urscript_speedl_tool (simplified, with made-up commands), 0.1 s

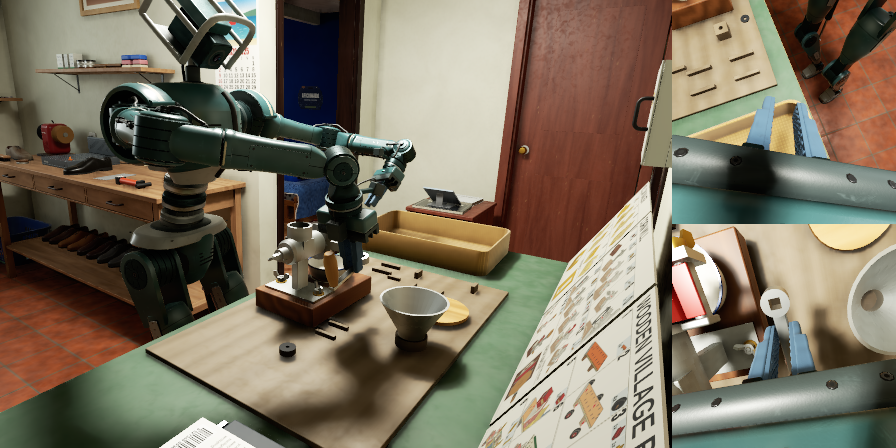R 42 314 836, 16 97 21, 80 0 -60, 13. L 118 303 1349, -52 72 -47, -44 24 86, 22. Base. Camera 450, 1 27 96, 100 -3 0

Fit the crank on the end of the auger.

right: speedl(in_tool([-0.138, -0.055, -0.140, 0.01, 0.72, 0.01]), a=5)
right: rq_move(255)
left: speedl(in_tool([0.000, 0.000, 0.000, 0.00, 0.00, 0.00]), a=5)
left: rq_move(205)
set_base([0.000, 0.000, 0.00])
